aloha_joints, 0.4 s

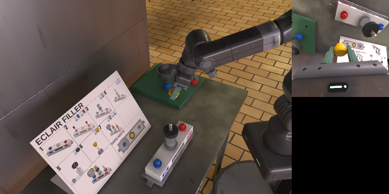R joints 2 12 95 -7 54 18, 503 -99 1073, 33 -10 -94, 29 96 0, 38. Torso joints 418. Camera 625 575 1668, -2 -74 -67, -99 8 -7
[0.029, 0.208, 1.661, -0.115, 0.939, 0.317, 0.35, 0.418]

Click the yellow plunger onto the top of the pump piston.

[-0.178, 0.236, 1.622, -0.151, 0.956, 0.432, 0.27, 0.418]
